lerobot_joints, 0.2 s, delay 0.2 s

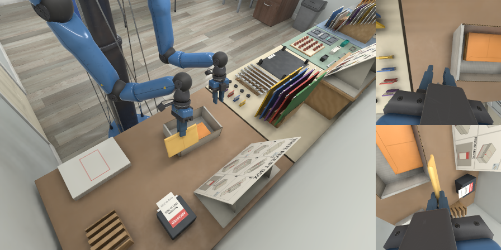R joints -30 16 105 -27 -110 -56, 523 -64 196, 33 -30 -90, 90 -19 39, 8. L joints 12 1 114 10 -100 -30, 485 262 132, 28 -11 -95, -36 -93 0, 28. Torso joints 720. Base. Camera 833 -425 914, -36 46 -81, 72 69 7
{"right_j1.pos": -30.5, "right_j2.pos": 16.1, "right_j3.pos": 104.6, "right_j4.pos": -26.7, "right_j5.pos": -110.1, "right_j6.pos": -56.5, "right_grip.pos": 9, "left_j1.pos": 11.8, "left_j2.pos": 1.5, "left_j3.pos": 113.9, "left_j4.pos": 9.8, "left_j5.pos": -100.2, "left_j6.pos": -29.9, "left_grip.pos": 30, "t1.pos": 720.1, "forward.pos": 0.0, "left.pos": 0.0, "turn_left.pos": 0.0}

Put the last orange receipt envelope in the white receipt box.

{"right_j1.pos": -43.9, "right_j2.pos": 19.0, "right_j3.pos": 98.0, "right_j4.pos": -31.8, "right_j5.pos": -109.1, "right_j6.pos": -42.4, "right_grip.pos": 0, "left_j1.pos": 11.8, "left_j2.pos": 1.4, "left_j3.pos": 113.9, "left_j4.pos": 9.8, "left_j5.pos": -100.2, "left_j6.pos": -29.9, "left_grip.pos": 30, "t1.pos": 720.1, "forward.pos": 0.0, "left.pos": 0.1, "turn_left.pos": 0.0}
